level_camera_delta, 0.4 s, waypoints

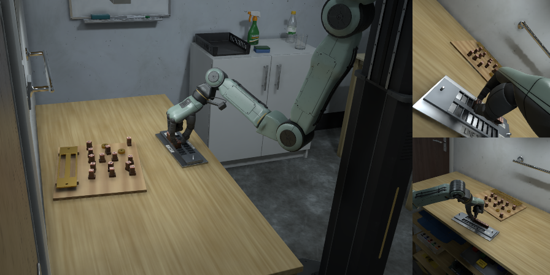R -70 725 1475, -10 99 7, -92 -6 -39, 2, tips 20 41 149, 21 70 150, 8 54 76, -13 52 67. Base. Camera 774, 2 43 90, 100 -4 0

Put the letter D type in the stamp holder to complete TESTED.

R498504503490500495498t501508498i501493498m500500501r500500500
